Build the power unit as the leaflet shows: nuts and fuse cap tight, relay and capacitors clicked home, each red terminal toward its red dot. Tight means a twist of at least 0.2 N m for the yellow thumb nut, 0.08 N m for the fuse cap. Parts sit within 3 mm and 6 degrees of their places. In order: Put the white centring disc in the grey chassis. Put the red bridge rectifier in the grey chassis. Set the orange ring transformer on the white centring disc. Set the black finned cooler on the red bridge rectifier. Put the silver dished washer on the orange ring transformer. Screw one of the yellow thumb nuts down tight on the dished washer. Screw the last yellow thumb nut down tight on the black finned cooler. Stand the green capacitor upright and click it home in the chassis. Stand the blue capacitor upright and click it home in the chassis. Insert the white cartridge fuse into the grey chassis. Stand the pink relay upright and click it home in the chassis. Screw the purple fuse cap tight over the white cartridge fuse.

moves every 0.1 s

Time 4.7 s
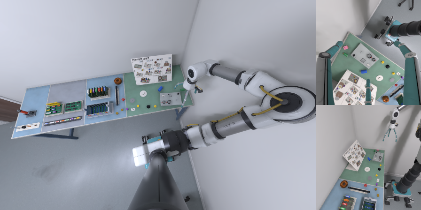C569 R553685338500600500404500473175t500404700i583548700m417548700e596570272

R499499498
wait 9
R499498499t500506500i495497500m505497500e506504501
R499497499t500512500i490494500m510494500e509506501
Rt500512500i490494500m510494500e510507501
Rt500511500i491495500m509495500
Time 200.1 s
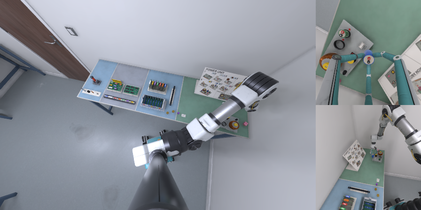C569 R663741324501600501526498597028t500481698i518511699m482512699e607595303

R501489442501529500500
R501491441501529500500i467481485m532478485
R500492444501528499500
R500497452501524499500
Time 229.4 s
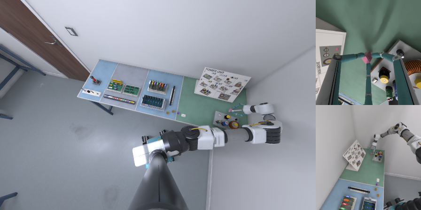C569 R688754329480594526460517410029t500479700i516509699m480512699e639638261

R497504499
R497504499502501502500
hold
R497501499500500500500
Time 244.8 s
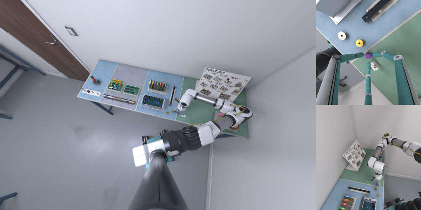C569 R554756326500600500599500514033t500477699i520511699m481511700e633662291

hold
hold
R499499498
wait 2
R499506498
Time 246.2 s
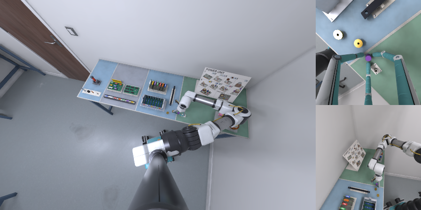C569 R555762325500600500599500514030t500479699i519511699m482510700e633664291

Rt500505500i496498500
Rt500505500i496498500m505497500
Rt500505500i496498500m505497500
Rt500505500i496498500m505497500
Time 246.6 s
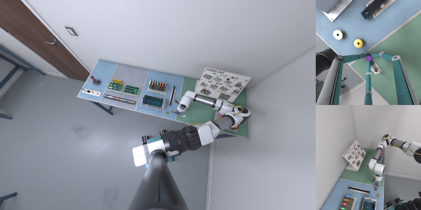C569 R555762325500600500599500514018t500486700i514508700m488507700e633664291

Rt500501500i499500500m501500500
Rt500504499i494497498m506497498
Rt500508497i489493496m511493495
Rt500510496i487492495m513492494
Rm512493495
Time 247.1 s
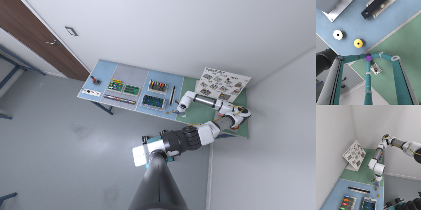C569 R555762325500600500599500514015t500487699i514508700m489506699e633664291

Rt500508497
Rm511494496
hold
hold
R501491498
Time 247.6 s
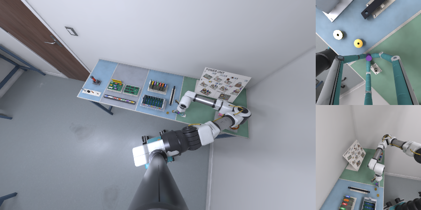C569 R555762325500600500599500514015t500487699i514508699m490506699e633664291

R505484498
R515481497
R527485495
R541489493
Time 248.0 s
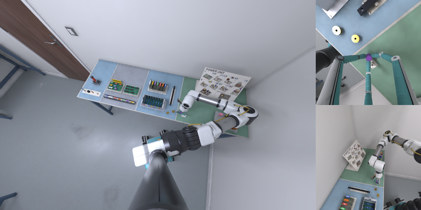C569 R561757324500600500599500514015t500487699i514508699m490506699e635655288

R552490492e506420471
R560489491
R562488491
R563488490
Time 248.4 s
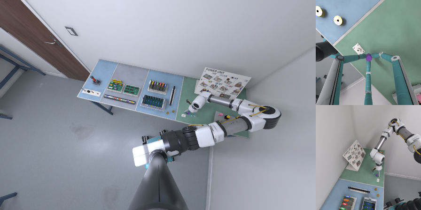C569 R581753322500600500599500514015t500487699i514508699m490506699e635628279

R563489491i487491494m511495496
R563489491
R563489491
R563489490i488492495
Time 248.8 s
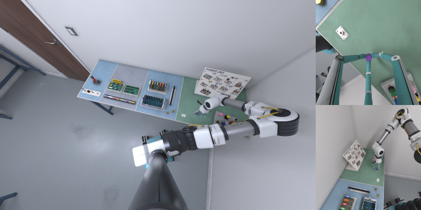C569 R603750319500600500599500513015t500487699i514508699m490506699e631610269

R563489490
R563489490501500500500
R563490491
R563490490
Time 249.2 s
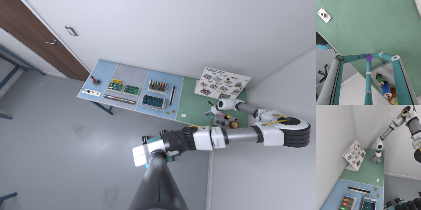C569 R625747316499600501599500513015t500487699i514507699m490507699e630605258

R562490490
R562489491
R562489491
R562489491501500499500
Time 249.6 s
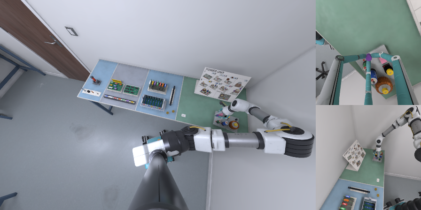C569 R647743313499600501599501513015t500487699i514507699m490507699e631608249

R562489491
R562489491
R562488491
R562489491
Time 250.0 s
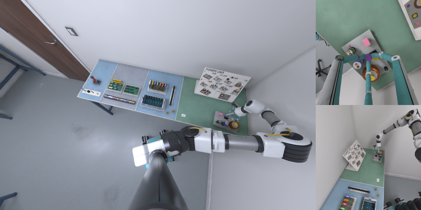C569 R669740310499600502599500513015t500487699i514507699m490507699e632613245

R561489491m510494496
R558491492
R554493493
R545504494
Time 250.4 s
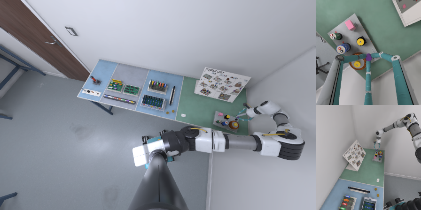C569 R689738307499600502599500513015t500487699i514507699m490506699e635620246

R535514495
R521522497
R510523498
R502516499
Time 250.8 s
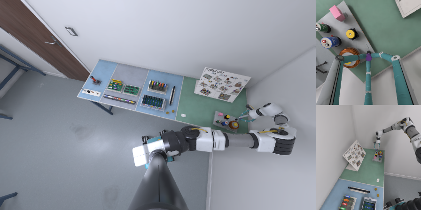C569 R697745306499600502599500513015t500487699i514507699m490506699e637628250

R499507499
hold
hold
hold
hold
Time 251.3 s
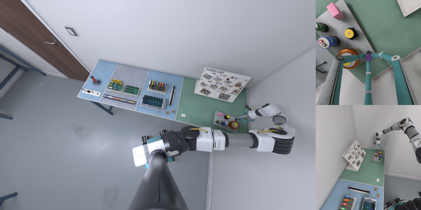C569 R697746306500600502599500513015t500487699i514507699m490506699e637628250

R497498500t501508498i487493495m509494497
R497498501
hold
Rt501509497i487492495
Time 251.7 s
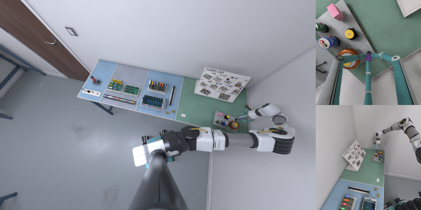C569 R697746306500600502599500513015t500486699i513508699m489506699e637628250

hold
hold
R499502500499500500500
R499504500498500500500
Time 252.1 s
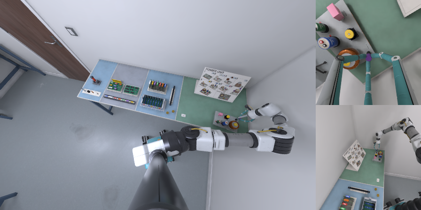C569 R697747307500600501599500513015t500487699i513508699m489506699e638628251

R499506500
R499506500
R499506499t501508497i488491495m511496496
R499507499
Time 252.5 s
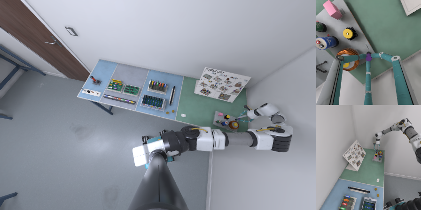C569 R697749306500600500599500513015t500487699i513508699m489506699e638630252

R499507500
R498506500
hold
hold
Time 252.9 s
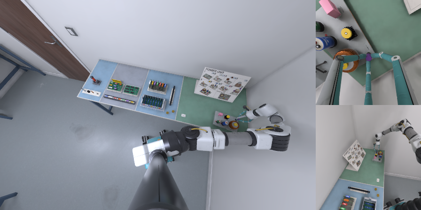C569 R697752306500600500599500514015t500486699i513508699m489507699e638631253

hold
hold
R498498500500521500500
R498498500500543500500
R497498501500560500500m509494496
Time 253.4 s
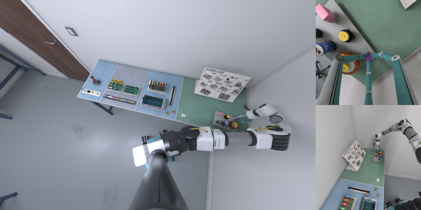C569 R697752306500600500600500502015t500486699i514507699m490507699e638631254

R497498501500564500500t501507498i488494496m507493497
R497499501500565500500t501505499i490496497m505494498
R498499501500565500500t501506498i489495496m506493497e500503512
R498498501500565500500
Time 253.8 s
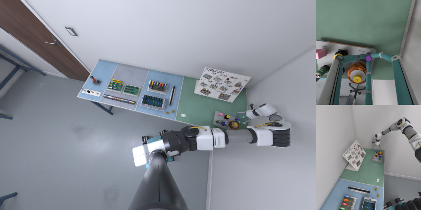C569 R697752307500600500567500426016t500486699i514507699m489507699e637628258

R498498501500565500500t501507498i489494496m508493497
R498498501500565500500t501506499i490495497m506494498
R498498501500565499500m507493497
R498498501500565500500i490496497m506493497
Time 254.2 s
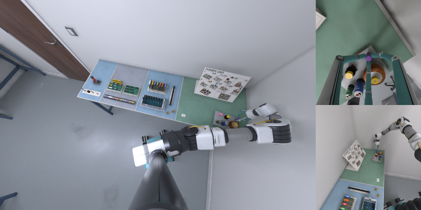C569 R697752307500600500497500400016t500487699i514507699m489507700e637626261

R499499501500566500500t501505498
R499499501500566500500
R499499501500565500500i490494496
R499498501500565500500m506494497
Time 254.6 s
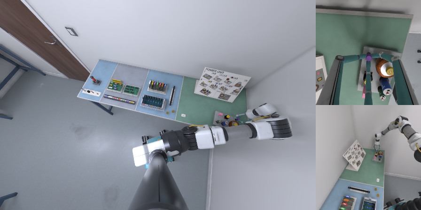C569 R697752307500600500427500431016t500486699i514508699m489506699e636623265

R499498500500565500500t501506498m507494497
R499498500500565499500t501507498i488494496m508494497
R499498500500565499500t501508497i487493495m509493496
R500498500500565500500t501507498i488494496m507494497
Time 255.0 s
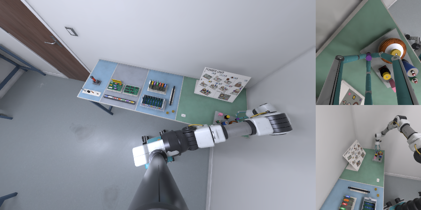C569 R697752307500600500400500502015t500486699i514507699m490506699e634621270

R499498500500565500500t501506498i489495496m505495498
R499498499500565500500t501507498
R499498499500565500500t501508498i488494496m507494497
R499498499500565500500t501507498i489495497m506495498
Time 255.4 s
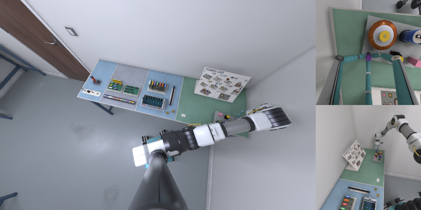C569 R697752307500600500430500571016t500485699i514507699m489506699e633619275

R499498499500565500500t501508497i489495496m507494497
R498498499500565499500t501508498i490496497m506495498e499506512
R498498499500565499500t501508498
R498498499501565500500t501507498i491496497m506496498
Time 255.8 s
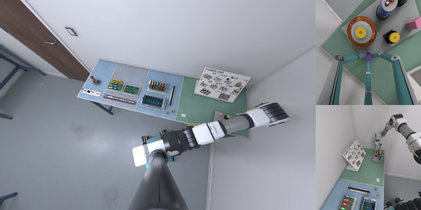C569 R697752306500600500500500600016t500485699i513507699m489506700e631618280

R498499499501562500500t500506498i493497498m505496498
R498499500500549500500t500502499i498499499m502498499
R498498500500528500500t500499500i501500500m500500499
R498498500500493500500t500499500i502501500m499501500
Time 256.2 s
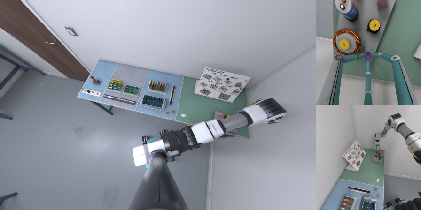C569 R697752306500600500557500582017t500484699i513506699m487506700e630618284

R498498499500462500500t500498500i502502500m499501500
R499498499500441500500t500498500i503502500m499501500
R499499499500433500500t500497500i503502500m498502500
R499499499500432500500i502501500m496503500
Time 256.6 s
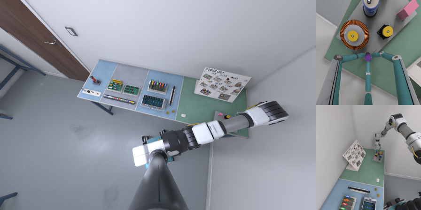C569 R697752307500600500506500600023t500481700i517509699m486508700e631618280

R498499498500432500500
R498498498500432500500
R498498499500432500500i500501501
R499498499500432499500
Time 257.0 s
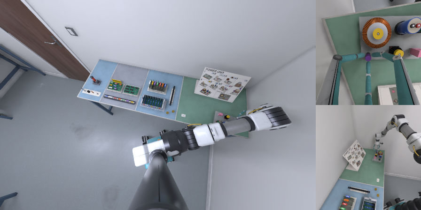C569 R697752307500600500431500573028t500480700i517509699m482510700e633619274

R499499499500432500500i500501500
R499499499500432500500
R499499499500432500500
R498498500500432500500
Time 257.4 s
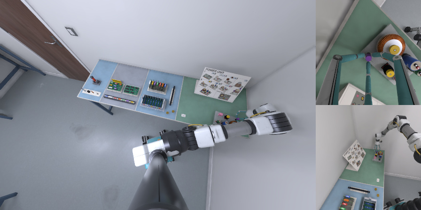C569 R697752307499600500400499500028t500480700i517510699m482510700e635621269

R498498499500432499500
R498498499500432500500
R499498499500432500500
R499499499500432500500
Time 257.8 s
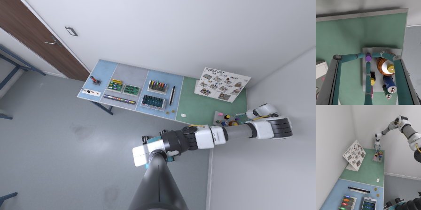C569 R697752307500600500431500428028t500480700i517510699m482510700e636623265

R498499500500432500500
R498498500500432500500
R498498500500432500500
R498498499500432500500
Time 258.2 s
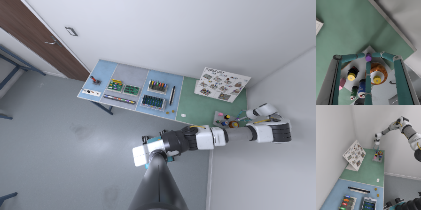C569 R697752307500600500505500400028t500480700i517510699m482510700e637626261

R498499499500432500500
R498499499500432500500
R498499500500432500500e504519492
R498498500500432500500
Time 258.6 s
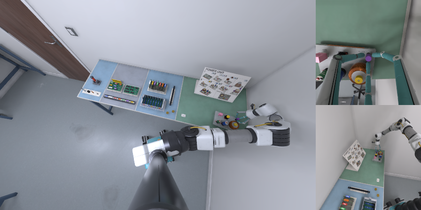C569 R697752307500600500569500428028t500480700i517510699m482510700e638629257

R499498500500432500500
R499498499500432500500
R498499499500435500500
R498499499500454500500
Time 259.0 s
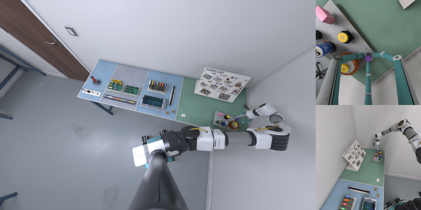C569 R697752307500600500600500510028t500480700i517510699m482510700e638632253

hold
hold
R498498500t500503500i498499500m503498500
R498498500500500500500t500505500i496498500m505497500
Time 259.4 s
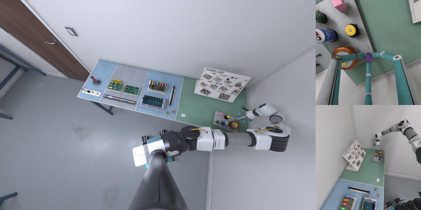C569 R697752307500600500595500530027t500481700i517510699m483510700e638633253

Rt500505500m505497500
Rt500505500i496498500m505497500
Rt500505500i496498500m501499499
Rt500500499i496498500
